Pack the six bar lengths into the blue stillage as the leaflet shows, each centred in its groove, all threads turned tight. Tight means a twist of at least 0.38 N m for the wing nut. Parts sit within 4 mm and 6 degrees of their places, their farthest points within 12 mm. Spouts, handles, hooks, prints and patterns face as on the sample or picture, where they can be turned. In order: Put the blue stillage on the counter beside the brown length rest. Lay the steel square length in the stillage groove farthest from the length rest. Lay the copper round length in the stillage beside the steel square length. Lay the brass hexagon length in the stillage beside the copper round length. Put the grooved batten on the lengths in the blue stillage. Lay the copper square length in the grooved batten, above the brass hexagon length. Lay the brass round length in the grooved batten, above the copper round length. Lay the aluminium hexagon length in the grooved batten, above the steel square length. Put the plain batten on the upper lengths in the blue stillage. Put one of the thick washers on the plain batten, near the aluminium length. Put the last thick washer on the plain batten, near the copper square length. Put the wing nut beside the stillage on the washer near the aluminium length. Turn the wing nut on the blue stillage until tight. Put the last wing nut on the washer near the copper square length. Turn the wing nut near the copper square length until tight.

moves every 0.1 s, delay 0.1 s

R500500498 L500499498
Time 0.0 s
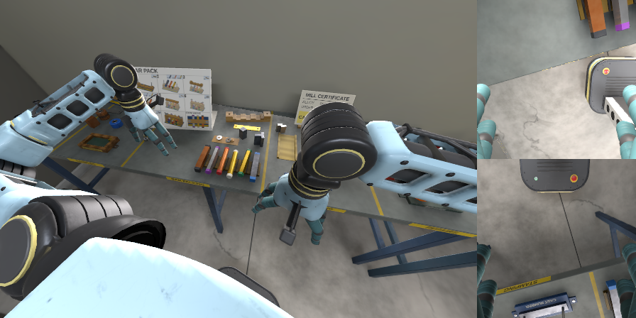C549 R525586286500600500413500549112t519434631i519566631m481566631r481434631e596543261 L429592352500600500587500451112t519566631i519434631m481434631r481566631e386559293 E529550

L501499499
L502500499500501500500
R501499499 L505500499500504499500
L508501499500507498500e503504505
L512502499500510497500e503507505
L516502499499512497500e504507508
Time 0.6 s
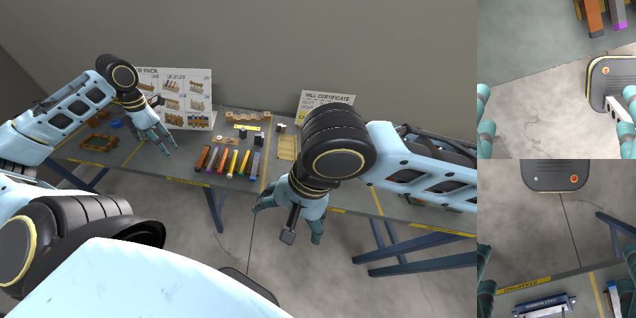C549 R525586286500600500413500549112t519434631i519566631m481566631r481434631e596543261 L430593352501600499585499448112t519566631i519434631m481434631r481566631e386559293 E529550

L519502499499515496500e505506510
L522502499499518496500e506506512
L525501499500521496500e507506513
L527500499500524496500e509504516
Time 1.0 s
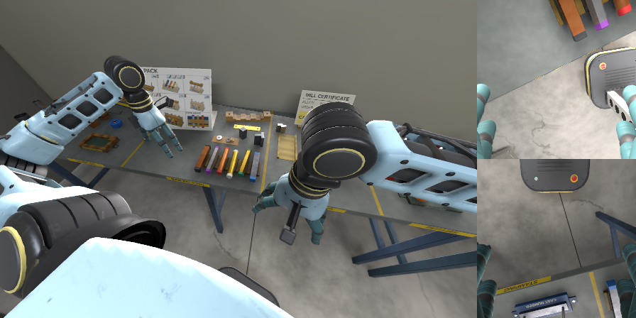C549 R525585286500600500413500549112t519434631i519566631m481566631r481434631e596542261 L436594352505600498576495435112t519566631i519434631m481434631r481566631e388561296 E529550

L528498499501526496500e509503516
L528497499501527496500e510502517
L528495499502528497500e510500517
L526494499502529498500e510498517
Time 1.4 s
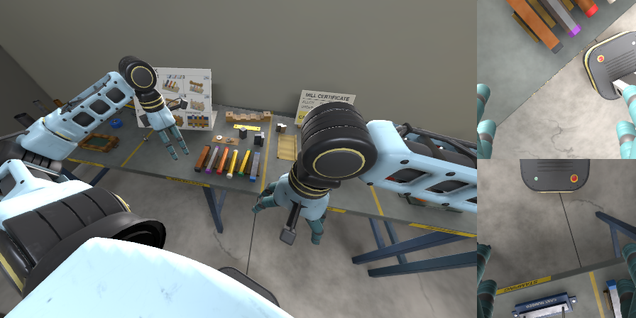C549 R525585286500600500413500549112t519434631i519566631m481566631r481434631e596542261 L445594352508600496554493416112t519566631i519434631m481434631r481566631e391563301 E529550

L524492499503530498500e511496517
L521491499503530499500e509493515
L519490499503529500500e507491513
R500500498 L515490499503527501500e507489512
